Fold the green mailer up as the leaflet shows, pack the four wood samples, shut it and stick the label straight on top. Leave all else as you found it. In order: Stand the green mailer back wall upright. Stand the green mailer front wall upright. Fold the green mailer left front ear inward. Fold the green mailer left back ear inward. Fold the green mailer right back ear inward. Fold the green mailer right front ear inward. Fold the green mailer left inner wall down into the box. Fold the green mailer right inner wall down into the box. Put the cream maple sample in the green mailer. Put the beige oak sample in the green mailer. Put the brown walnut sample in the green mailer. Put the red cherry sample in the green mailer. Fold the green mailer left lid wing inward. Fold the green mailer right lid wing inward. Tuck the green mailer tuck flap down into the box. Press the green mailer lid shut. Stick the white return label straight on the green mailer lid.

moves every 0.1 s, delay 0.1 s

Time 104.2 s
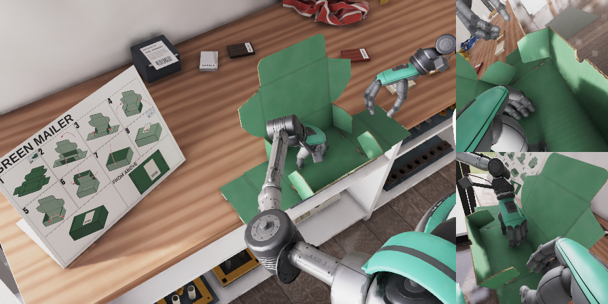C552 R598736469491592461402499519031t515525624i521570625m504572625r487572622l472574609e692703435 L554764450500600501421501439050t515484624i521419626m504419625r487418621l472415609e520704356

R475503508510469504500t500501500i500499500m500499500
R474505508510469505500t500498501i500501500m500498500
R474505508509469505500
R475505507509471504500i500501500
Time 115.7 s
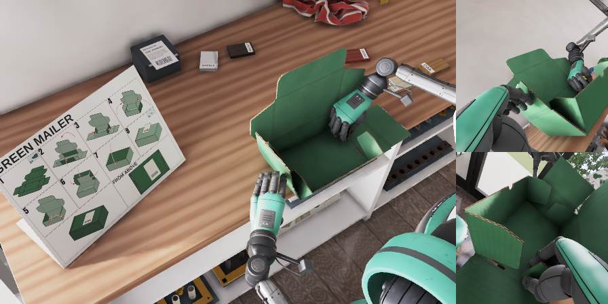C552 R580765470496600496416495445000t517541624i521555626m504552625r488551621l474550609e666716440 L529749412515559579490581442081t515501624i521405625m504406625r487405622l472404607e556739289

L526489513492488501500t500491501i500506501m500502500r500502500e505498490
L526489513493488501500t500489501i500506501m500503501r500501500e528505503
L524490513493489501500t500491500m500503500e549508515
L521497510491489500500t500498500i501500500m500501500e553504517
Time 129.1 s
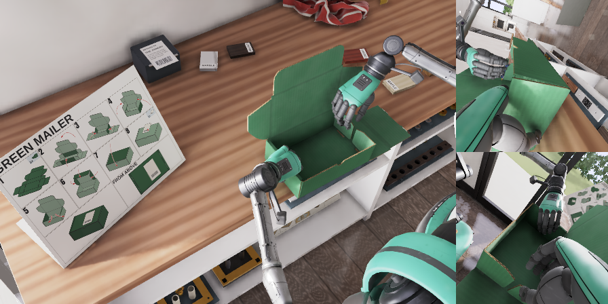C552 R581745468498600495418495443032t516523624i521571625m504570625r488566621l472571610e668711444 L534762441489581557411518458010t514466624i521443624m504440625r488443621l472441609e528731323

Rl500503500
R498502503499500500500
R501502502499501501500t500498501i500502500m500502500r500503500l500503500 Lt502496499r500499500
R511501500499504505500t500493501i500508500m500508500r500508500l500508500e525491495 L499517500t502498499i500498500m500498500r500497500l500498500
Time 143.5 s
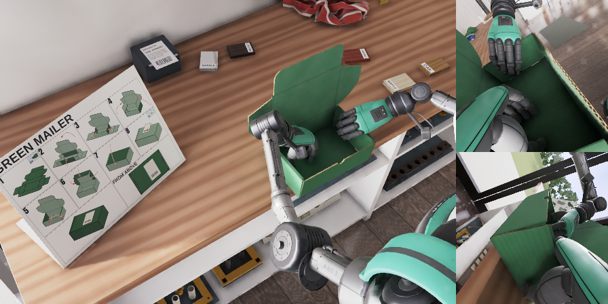C552 R581763471453582533423480439014t514532624i521560625m504561625r487561622l473563609e685721422 L548763448506600494419501442041t515481624i521426625m504424625r488425622l472423609e532715358

Ri500497500m500496500r500495500l500496500
Ri500496500m500496500r500495500l500496500 L500513498m502491504
Rm500496500r500499500l499496500
R500521500i500496500m500501500l500501500
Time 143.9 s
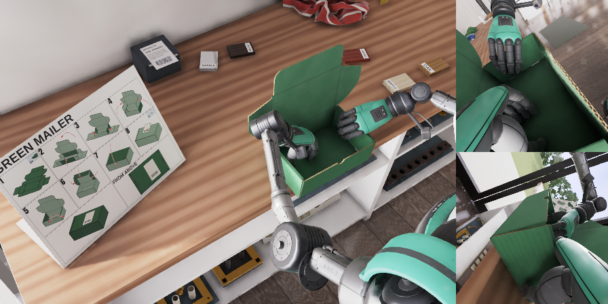C552 R581763471453582533423480439010t515531624i521557625m504556625r487556622l473559609e685721422 L548763448506600494419501442041t515481624i521426625m504425625r488425622l472423609e533715358

Rt500503500i500500499m500499500r501498499l500499500
Rt500507499i500498499m500498499 Lm501491504
Rl500499500
Rt501507498 Lm501491504
hold
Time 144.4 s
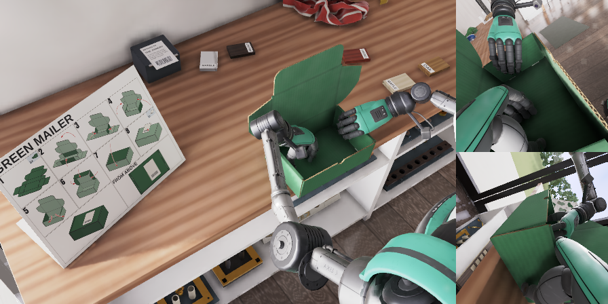C552 R581763471453582533423480439008t515533625i521556625m504556626r488556622l473559609e685721422 L548763448506600494419501442040t515481624i521426625m504425625r488425622l472423609e533715358

R500522500i500497499 Lm501492504
hold
R501521500
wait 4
R500522500 Lm500492504
hold
hold
R501517500t500503499i500499499r500499500
R502513499t500501500i500499500m500499500r500499500
R503509499t500499500i500501500m500501500r500501500l500501500 Lm501492504
R503506498t501507499i499498500m500498499r500497499l500499500 Lm501492504
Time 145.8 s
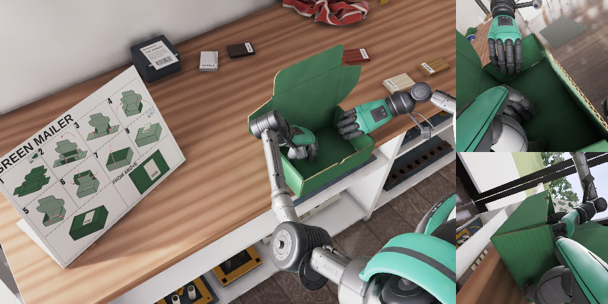C552 R581762471453582533423481439009t515532624i521556625m504556626r488556623l473559609e686721422 L548763448506600494418501442040t515481624i521426625m504425625r488425622l472423609e533715358

R503505498t502523492i499490496m501493496r500495498
Rt504535484i499482492m501489495r501493497l500498499
Rt505538480i499480490m501488494r501493497l501497499
Rm500488494r501493497 L500512496
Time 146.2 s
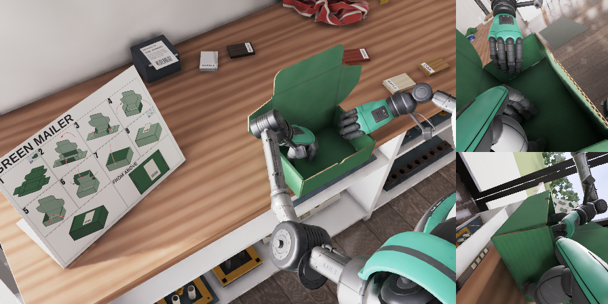C552 R582762471453581535423482439004t515536624i521555625m504555625r487556622l472559609e687720422 L548763449506600493418501442040t515481624i521426625m505426625r488425622l472423609e533715358

hold
Lm499491503
hold
hold
L499512497m500491504
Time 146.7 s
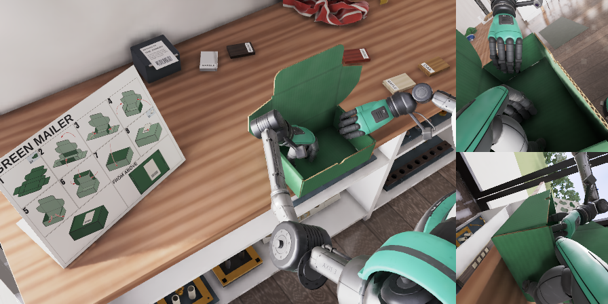C552 R582762471454582535423483439003t515536624i520554624m503555625r487556622l472558609e687720422 L548763448506600493418501442040t515481624i521426625m504425625r488425622l472423609e533715358

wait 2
Rt503528488i500486494m501491496r501495498l500498500
R502505499503500501500t501510497i500495498m501497499r500498499l500499500
R502504499504500501500t500499500i500501500m500501500r500501500l500501500
R503504499505500502500t500499500i500501500m500501500r500501500l500502500
R503504499505500502500t500499500i500501500m500502500r500502500l500502500
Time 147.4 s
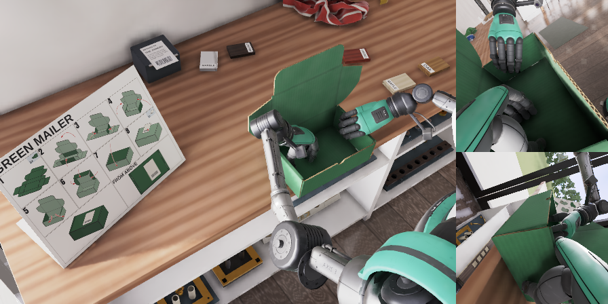C552 R582762471454581537423484439007t515534624i520556625m503556626r487557622l472559609e687720422 L548763448506600493418501442040t515481624i521426625m504425625r488425622l472423609e533715358

Rt500498499i500502499m500502499r500502500l500503500
Rt500497499i500502499m500502499r500503500l500503500
R502506500501500500500t500498500i500502500
Rt500499500
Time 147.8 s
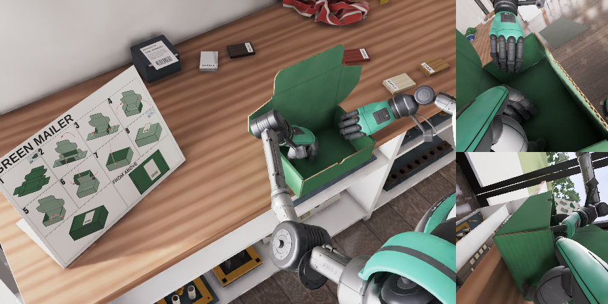C552 R582762471453579540423485438012t515532623i520559624m503559625r487560622l472562609e688720420 L548763448506600493418501442040t515481624i521426625m504425625r488425622l472423609e533715358

R501509500 Lm499491505
R501512500t500501500m500502500r500502499
R502514500i501500500m501502500r500501499
R502516500t500501501i501501501
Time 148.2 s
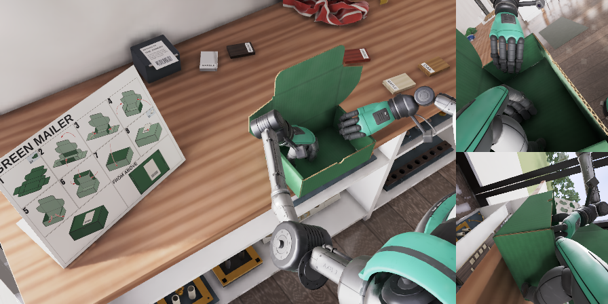C552 R582762471453579540422484439013t515532624i520560625m503560625r487561622l472563609e688720420 L548763448506600493418501442040t515481624i521426625m503426626r488425622l472423609e533715358

R502516500
hold
Lm500492503
Lm501492503
Rt500503500i500496499m500498500r500497500l500496500 L499511498t500503500i500497500m501489503r500498500l500497500
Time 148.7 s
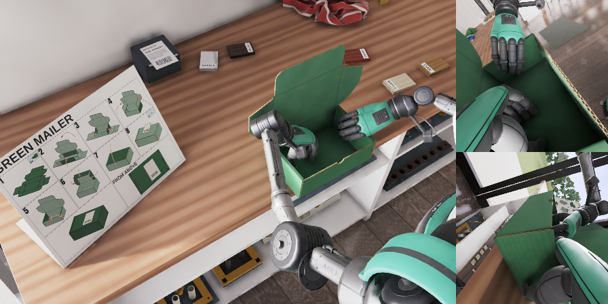C552 R582762471454580539422484439013t515533624i521561626m504561625r487562621l472563609e688720421 L548763448506600493418501442040t515481624i521426625m503425626r488425622l472423609e533715358

R502510500t500505500i500493499m500496500r500495500l500494500 L499502498t500509500i500492500m501482502r500492500l501494500e496496501
R501506500t500505500m500496500l500494500 L499491498t500514500i500486500m501475501r500487500l500487499e491492500
R496505503t500500499i501500500m500495500r500495500l500494500 L498473499t500512500i500488500m501473499r500488500l500489499e488490500
R491505507t500500499i500502500m500495500r500495500l501500499 L495457499m500492498
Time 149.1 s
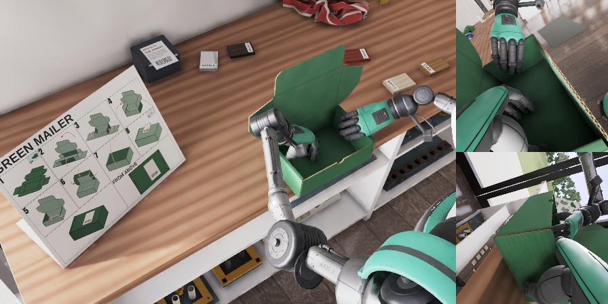C552 R582762471454580539422485439007t515534625i521556625m504557625r487557622l472558610e688720421 L547761447505599491418499442066t515491624i521415625m504405627r488415622l473413609e531714358

R486505510m500495500r501495500 L492454495m500507499
R482505512502499500500t500502500i500499500m500499500r501499500l500498499 L489456493m500511499
R476505516501499500500t501513496i500494498m500498498r501497499l499500500 L484463491m500508499
R471505519t502524491i499489496m501496497r500496498 L479471489
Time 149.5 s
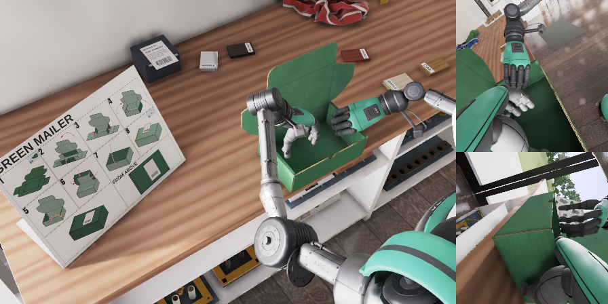C552 R576762475453579539423485438009t516532625i521557625m504554626r488554622l473557609e683722424 L544741445505599491418499443071t515496624i521411625m504408625r488410622l472409608e525709357

R470505520501499500500t503530487i499487494m501493496l501499500 L478474488
R473505518r501495498 L480477488e484490492
R482505512t502527488 L488486492e488491494
R491505506 L495496498
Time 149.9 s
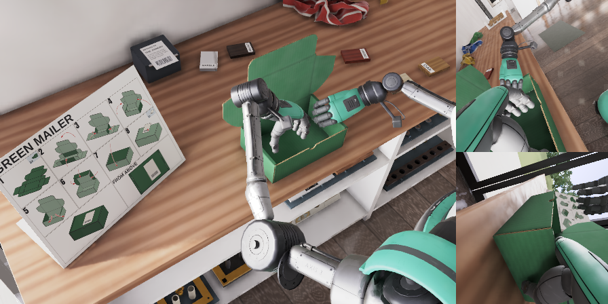C552 R563762483452579539424485437004t516535624i521554624m504554625r487554622l473557609e669724430 L535731440505599490418499442070t515496624i521411625m504410625r488410622l472409608e519706354

Rl500498499
R500505500t502527489 L501501501
hold
hold
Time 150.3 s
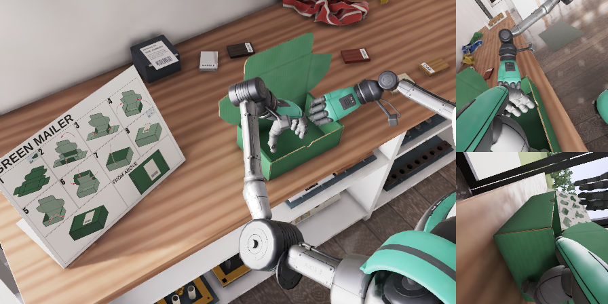C552 R562762484452579539424485437004t516535624i521554624m504554625r488554622l473556609e666724431 L535731440505599490418498443070t515496624i521411625m504410625r488410622l472409608e518704353

hold
hold
L500500499
L501499498
L500499499
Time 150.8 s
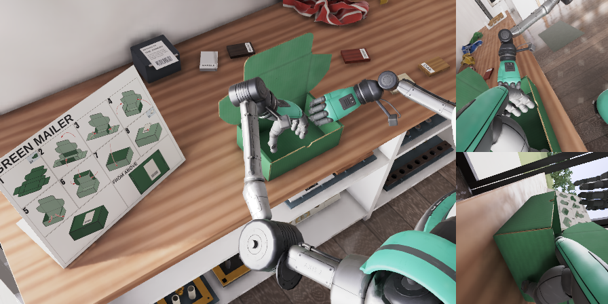C552 R562762484452579539424485437004t516535624i521554624m504554625r488554622l473556609e666724431 L535730439505599490418498443070t515496624i521411625m504410625r488410622l472409608e518705353

hold
hold
R500500500500500500500i499489496r500495497l502499500
L500500500
hold
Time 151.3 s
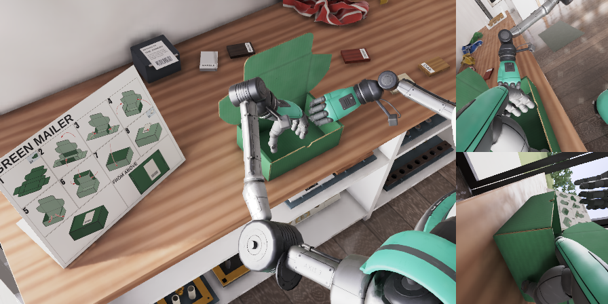C552 R562762484453579539424486437004t516535624i520554624m504554625r488554622l473556609e666724432 L535730439505599490418498443070t515496624i521411625m504410625r488410622l472409608e518705353

Ri500486494r501497499l499500500
hold
Rt501522491i500488495m500494497
Rt500509497i500495498m500497499r500499499l501500500
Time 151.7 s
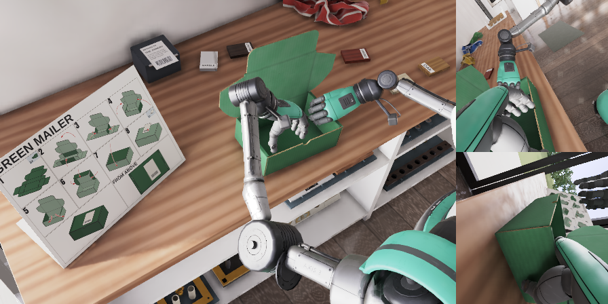C552 R562762484453579539424486437004t516536624i520555625m504554625r488554621l474556609e666724432 L535730439505599490418498443070t515496624i521411625m504410625r488410622l472409608e518705353

Rt500499500i499500500m500501500r499500500
Ri499501500r499501500l501501500
Rt500499500i499502500m500502500r500502500l500502500
Rt500499500i500503500m500503500r500503500l500503500
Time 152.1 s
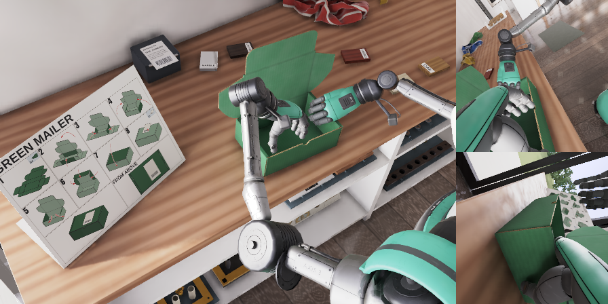C552 R562762484453579539424486437007t517533624i520556625m504555625r487554621l475556609e666724432 L535730439505599490418498443070t515496624i521411625m504410625r488410622l472409608e518705353

Rt500497500i500505500m500505500r500505500l500506500
Rt499492499i501509500m500510500r500512501l499511500
Rm500509500r500510500l498510500
Rt499496500
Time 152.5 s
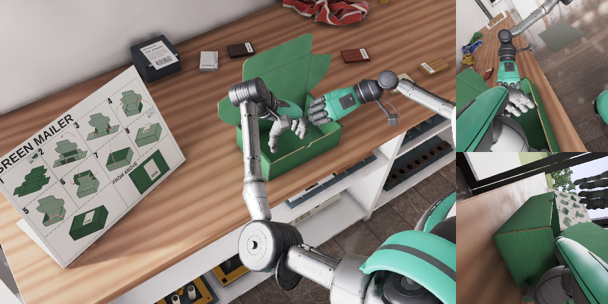C552 R562762484453579539424486437016t516530624i520562625m504561625r487561622l474563609e666724432 L535730439505599490418498443070t515496624i521411625m504410625r488410622l472409608e518705353

hold
Ri501501500r500501500
R500500500500500500500t500499500i501503500m500502500r500502500l500502500
R500491501494502496500t500496500i500505500m500505500r500505500l500505500
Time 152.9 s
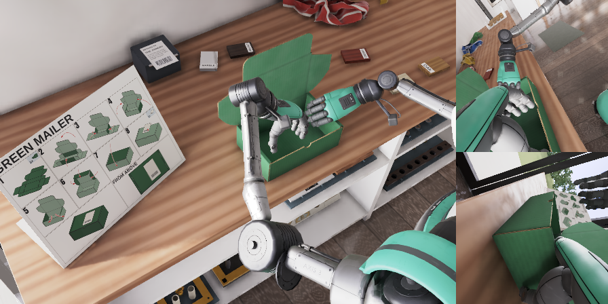C552 R562762484453579539424485437026t515526624i521567625m504567625r487567622l473569609e666724432 L535730439505599490418498443070t515496624i521411625m504410625r488410622l472409608e518705353

R499478502486505491500t500498500i500502500m500502500r500502500l500503500
R497464503479507487500t500494500i500506500m500506500r500506500l500507500
R497456502476508485500t500490500i500510500m500510500r500511500l500510500
R497451503475509484500t500487500i500513500m500513500r500513500l500511501
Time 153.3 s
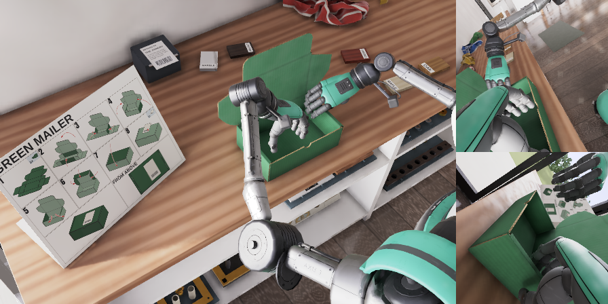C552 R562752484468592522417484446036t515521624i521573625m504573625r487573622l473576609e662720438 L535730439505599490418498443070t515496624i521411625m504410625r488410622l472409608e518705353

R498452503475509484500r500510500
R498466502482506489500m500505500l500503500
R499486500l500502500
R500498499
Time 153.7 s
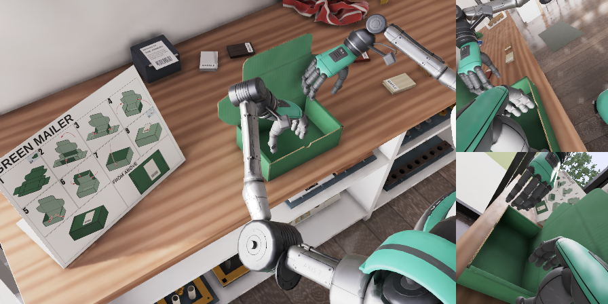C552 R562736485487599496409487460059t515510624i521584625m504584625r487585622l473585610e651710447 L535730439505599490418498443070t515496624i521411625m504410625r488410622l472409608e518705353

hold
hold
R500500500
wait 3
R500499499 L500499500
Re501502501 L500498500e499502501
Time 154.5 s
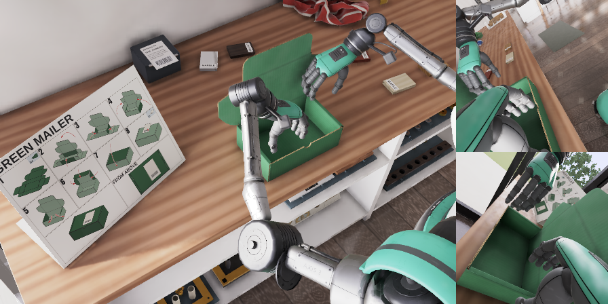C552 R562736484487599496409487460059t515510624i521584625m504584625r487585622l473587610e651710448 L535730439505599490418498443070t515496624i521411625m504410625r488410622l472409608e518705353

R500498500e501506503 Le498506502
Re500510504 Le496510502
Re500513505 Le495512503
Re500514506 Le495514504
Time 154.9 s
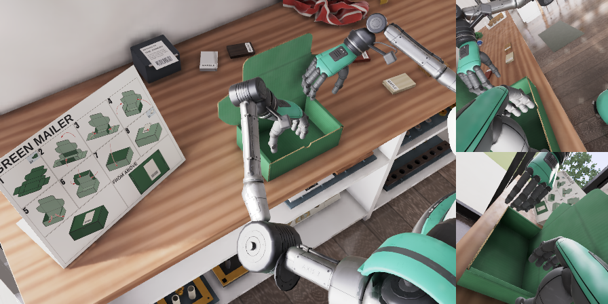C552 R562735484487599496409487460059t515510624i521584625m504584625r487585622l473587610e651712449 L535730439505599490418498443070t515496624i521411625m504410625r488410622l472409608e517707354

Re499515507 Le495515505
Re499515506 Le494514505
R500499499e499514506 Le495513505
R500500499e499512505 L500499500e496511505
